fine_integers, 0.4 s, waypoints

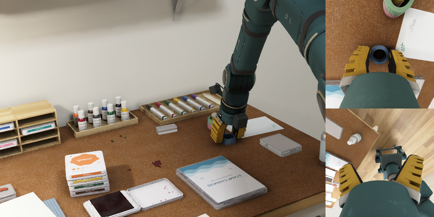R 503 100 250, 0 0 -100, 0 -100 0, 87. L 604 485 19, 24 20 -95, 64 -77 0, 39. Camera -639 235 613, 88 31 -37, 31 -95 -5
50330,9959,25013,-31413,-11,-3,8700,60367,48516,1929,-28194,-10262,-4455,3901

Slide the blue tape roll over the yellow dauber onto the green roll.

50345,9973,24997,-31416,-12,1,8699,60673,48751,5047,-28189,-10266,-4448,2913
